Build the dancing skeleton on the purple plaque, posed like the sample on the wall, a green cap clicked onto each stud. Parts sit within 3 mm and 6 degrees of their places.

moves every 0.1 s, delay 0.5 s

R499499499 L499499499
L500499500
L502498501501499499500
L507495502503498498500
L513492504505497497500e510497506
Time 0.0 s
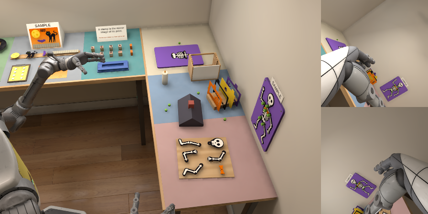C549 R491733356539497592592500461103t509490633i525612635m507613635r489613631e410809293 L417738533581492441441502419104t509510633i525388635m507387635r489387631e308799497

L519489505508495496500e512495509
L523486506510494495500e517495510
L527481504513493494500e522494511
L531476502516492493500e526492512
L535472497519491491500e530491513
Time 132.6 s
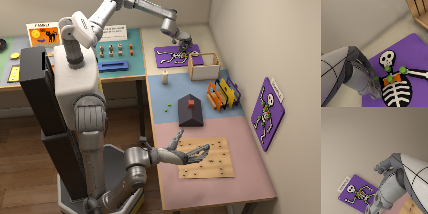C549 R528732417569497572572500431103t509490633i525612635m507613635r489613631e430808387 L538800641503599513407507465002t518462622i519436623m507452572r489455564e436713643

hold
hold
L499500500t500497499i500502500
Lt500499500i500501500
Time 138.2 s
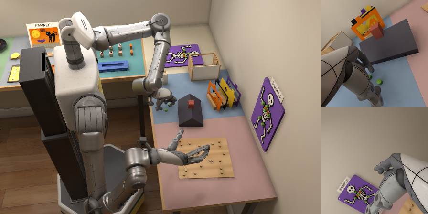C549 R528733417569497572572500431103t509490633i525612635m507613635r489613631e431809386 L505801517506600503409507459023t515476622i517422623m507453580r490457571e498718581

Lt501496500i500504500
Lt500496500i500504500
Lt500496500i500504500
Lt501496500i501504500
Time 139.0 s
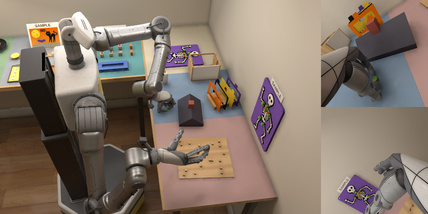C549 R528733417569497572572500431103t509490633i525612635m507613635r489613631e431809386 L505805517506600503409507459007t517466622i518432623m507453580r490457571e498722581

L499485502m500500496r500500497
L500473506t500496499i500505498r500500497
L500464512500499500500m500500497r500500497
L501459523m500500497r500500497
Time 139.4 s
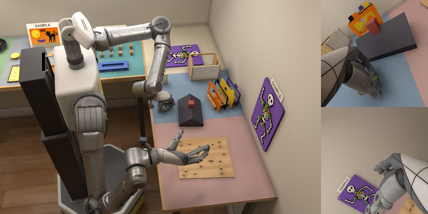C549 R528733417569497572572500431103t509490633i525612635m507613635r489613631e431809386 L505805517506600503409507459002t518462622i519435624m507453580r490457571e498721581

L502460533500499500500m500500497
L504464542500498500500m500500497r500499498
L505470546
L505476550500498500500
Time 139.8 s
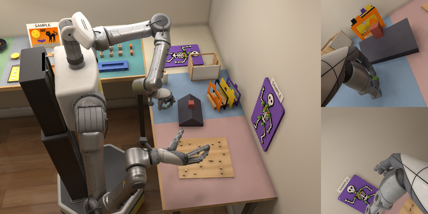C549 R528733417569497572572500431103t509490633i525612635m507613635r489613631e431809386 L506799518507600503409507459001t518462622i519436623m507453576r490457568e498717582

L505481552
L505485553501498500500
L505488554501498500500
L505492555500497500500
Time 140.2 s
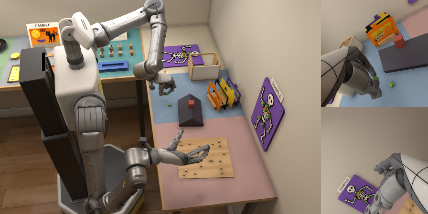C549 R528733417569497572572500431103t509490633i525612635m507613635r489613631e431809386 L507783530507600503410507457001t518462622i519436623m507453573r490456565e489702597

L505495555
L505499555500498500500
L505501555500498499500
L505504555500497499500
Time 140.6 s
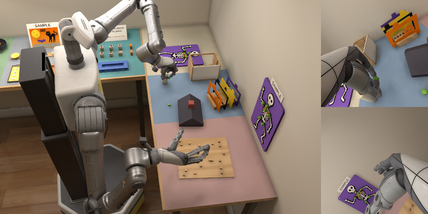C549 R528733417569497572572500431103t509490633i525612635m507613635r489613631e431809386 L510775552506600503411507455001t518462622i519436623m507453572r490455564e471695618

L505508555e463503514
L505511553500498500500
L505514552501498500500
L505519551
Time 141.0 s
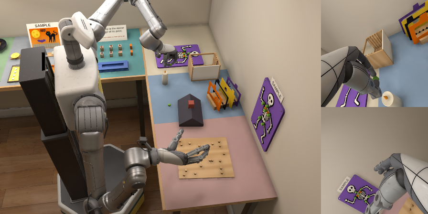C549 R528733417569497572572500431103t509490633i525612635m507613635r489613631e431809386 L513773574506600503412507453001t518462622i519436623m507453572r490455564e449694633

L505523549500498499500
L504528544
L503532536500498499500
L502532524
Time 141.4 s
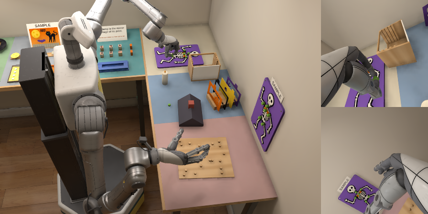C549 R528732417569497572572500431103t509490633i525612635m507613635r489613631e430808387 L516776597506600503414506450001t518462622i519436623m507453572r490455564e433695640

L501529513
L500522504e510507499
L500514501e508504499
L500506499
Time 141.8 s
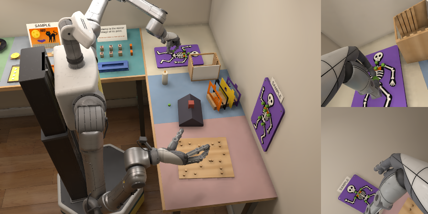C549 R528732417569497572572500431103t509490633i525612635m507613635r489613631e430808387 L518786618506600503415506448001t518462622i519436623m507453572r490455564e425699643

hold
hold
hold
hold
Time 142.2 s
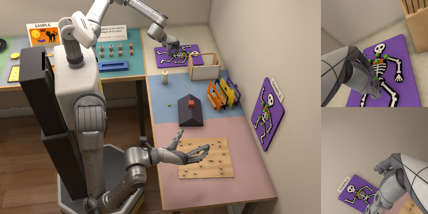C549 R528733417569498572572500431103t509490633i525612635m507613635r489613631e430808387 L519798625506600503416507447001t518462622i519436623m507453572r490455564e427704644

hold
L499499498
Lt500496498i501503499r500499499
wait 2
L500500500
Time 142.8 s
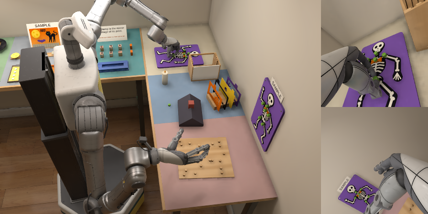C549 R528732417569497572572500431103t509490633i525612635m507613635r489613631e430809387 L519800625506600503416507447001t518462622i519436623m507453572r490455564e428705644

L500501501
L500502500
L499503500
L499503500
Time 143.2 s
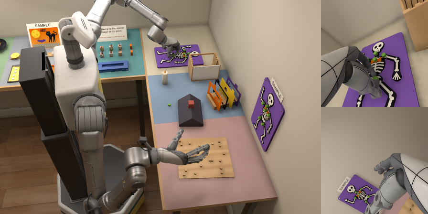C549 R528732417569497572572500431103t509490633i525612635m507613635r489613631e430809387 L519800625506600503416507447001t518462622i519436624m507453572r489455564e429705644

L499502500
hold
hold
Lt500497500
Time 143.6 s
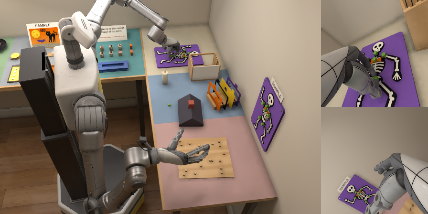C549 R528732417569497572572500431103t509490633i525612635m507613635r489613631e430809387 L520801625506600503416507447001t518461621i519436624m507453572r489454564e429705644

L499501499t500499500i500501500
Lt500501500i500499500
hold
L500499500t500501500i500499500
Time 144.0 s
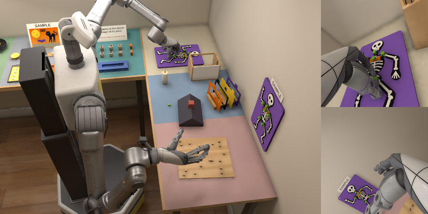C549 R528732417569497572572500431103t509490633i525612635m507613635r489613631e430809387 L520802625506600503416507447001t518462621i519436624m507453572r489454564e429706644

L500497500t500501500i500499500
L499491500t500503500i500497500
L499484499t499508500i499493500m500500502r500501502
L499472494500499500500t498510500i498490500m500500505r500502505
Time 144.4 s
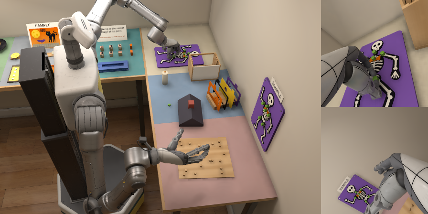C549 R528732417569497572572500431103t509490633i525612635m507613635r489613631e430809387 L520802625506600504416507447003t517463622i519435624m507453572r489454564e429706644

L498463486500498500500t498510501i498490500m500500506r500501505
L497460475500497500500m500500505r500501505
L496462464500496501500t499504500m500500503
L496467455500495501500m500500502
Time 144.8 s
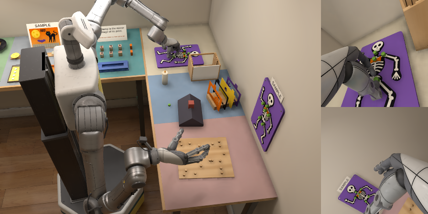C549 R528733417569497572572500431103t509490633i525612635m507613635r489613631e430809387 L520800625506600503416507447006t517465622i519433624m507453572r489454564e429705644

L496472449500494500500r500500501e528488490
L496479447500494500500e536489487
L495483445500494501500
L494489444500493501500
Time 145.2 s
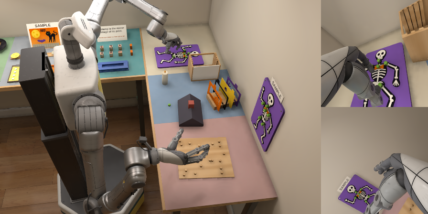C549 R528732417569497572572500431103t509490633i525612635m507613635r489613631e430809387 L519786618506600504418507444022t515476623i517422624m507453578r490456570e426700643

L495492443500493500500
L495496443500493501500
L495499442500493501500
L495504443500494501500e558503457
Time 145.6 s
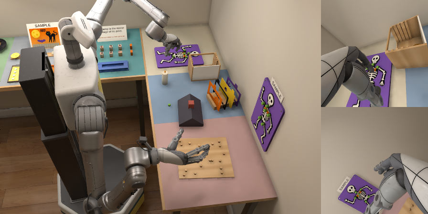C549 R528732417569497572572500431103t509490633i525612635m507613635r489613631e430808387 L517775598506600504423507437024t515477622i517422624m507453580r490456571e436695640

L495507444500494500500
L494511445500493500500e552504448
L494515446500493500500e548496439
L495520448500494500500e542493436
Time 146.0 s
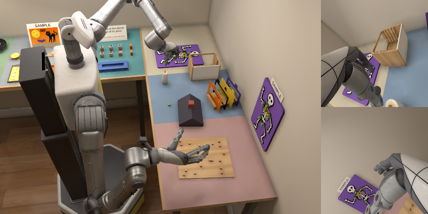C549 R528733417569497572572500431103t509490633i525612635m507613635r489613631e430808387 L515772574505600505429507430024t515477622i517422624m507453580r490456571e456694630

L495525452500495500500e536499435
L495531458500495501500e530512443
L496534466499496501500e523524457
L497534477499497500500
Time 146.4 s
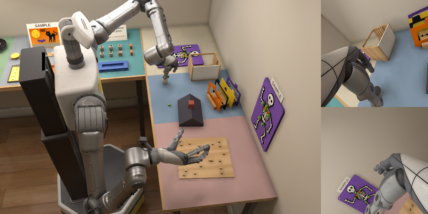C549 R528733417569497572572500431103t509490633i525612635m507613635r489613631e430808387 L512776551505600505437507423024t515477622i517422624m507453580r490456571e479696610

L498530487
L498523494
L498515498
L499506500
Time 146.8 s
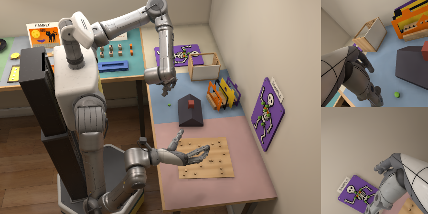C549 R528733417569497572572500431103t509490633i525612635m507613635r489613631e430808387 L510788531504600507443508418024t515477622i517422624m507453580r490456571e494696583

hold
hold
hold
hold
